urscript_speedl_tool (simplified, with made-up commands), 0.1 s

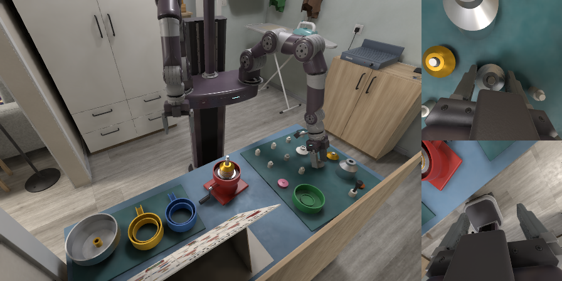R -137 529 706, 1 99 -14, -100 0 -8, 94. L 491 708 686, 25 91 -33, -80 0 -60, 57. Base. Camera 740, -1 64 77, 100 1 0

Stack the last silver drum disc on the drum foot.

right: speedl(in_tool([0.000, 0.000, 0.000, 0.00, 0.00, 0.00]), a=5)
right: rq_move(0)
left: speedl(in_tool([0.011, -0.003, -0.027, 0.00, 0.00, 0.00]), a=5)
left: rq_move(111)
set_base([0.000, 0.000, 0.00])
